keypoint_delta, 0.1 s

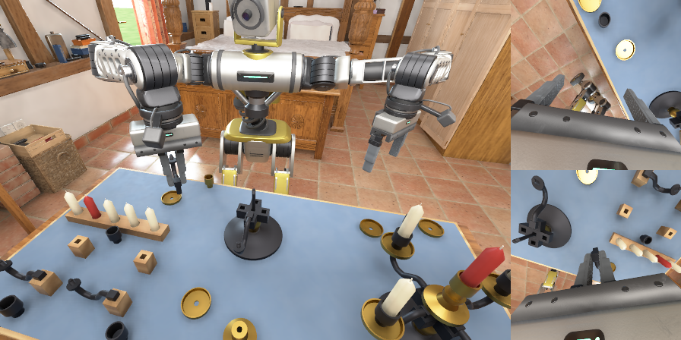R -155 296 379, 0 100 -2, -92 -1 -39, 13. L 321 322 500, 0 100 0, -81 0 -59, 110. Base. Camera 488, 1 59 81, 100 -1 0

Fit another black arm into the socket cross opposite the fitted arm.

R550493508490501493511501511 L500500500
